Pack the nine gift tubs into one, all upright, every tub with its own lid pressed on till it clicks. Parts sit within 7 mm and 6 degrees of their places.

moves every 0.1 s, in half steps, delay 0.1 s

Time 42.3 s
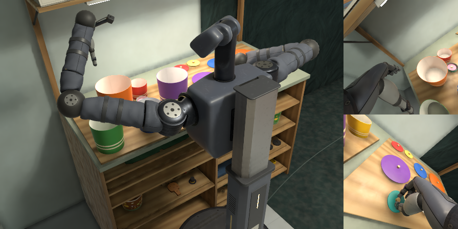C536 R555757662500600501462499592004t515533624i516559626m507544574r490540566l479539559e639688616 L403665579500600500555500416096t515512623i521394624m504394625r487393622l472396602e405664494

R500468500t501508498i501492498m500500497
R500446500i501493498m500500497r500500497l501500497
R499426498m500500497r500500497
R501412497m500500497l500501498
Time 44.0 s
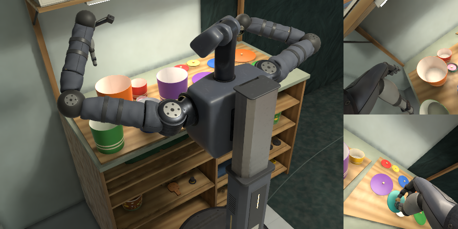C536 R555709662500600501462499592003t515533624i516558625m507544565r490542558l479541552e640681615 L403665579500600500555500416096t515512623i521394624m504394625r487393622l472396602e405664495

B500500516
B500500527
R496498498 L498500497 B500500538
B500500548
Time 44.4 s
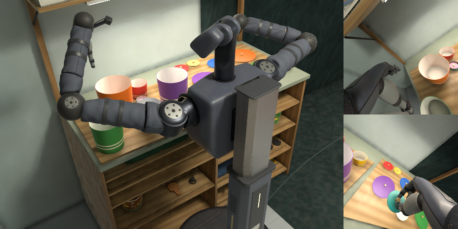C536 R547709663500600501457499590003t515533624i516557625m507544565r490542558l479541552e632681623 L399665571500600500559500420096t515512623i521394624m504394625r487393622l472396602e407664484

R497500499 L498500497 B500500556
L498500497 B500500563
B500500569
R499498498 B500500573
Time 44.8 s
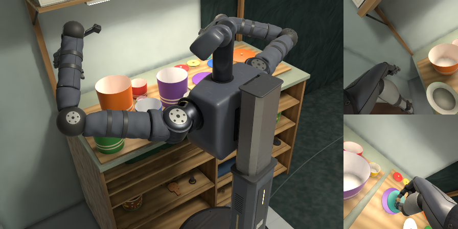C536 R520709661500600501441499581003t515533624i516557625m507544565r490542558l479541552e609681638 L391665545500600500573500431096t515512623i521394624m504394625r487393622l472396602e415664459

B500500576
B500500578
R500500500 B500500577
L502500499 B500500575
